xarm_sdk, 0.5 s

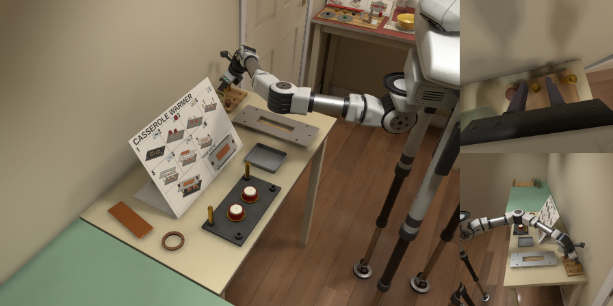R 903 -321 61, 51 -15 -85, -28 -96 0, 36. Base. Camera 479 1130 1011, 20 -72 -66, -97 -25 -1
arm.set_servo_cartesian([903.0, -321.1, 60.6, -179.9, -31.9, -16.5])
arm.set_gripper_position(281)
base.move(0.0, 0.0, 0.0)

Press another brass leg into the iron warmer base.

arm.set_servo_cartesian([902.8, -321.3, 59.3, -179.9, -31.9, -16.5])
arm.set_gripper_position(3)
base.move(0.0, 0.1, 0.0)
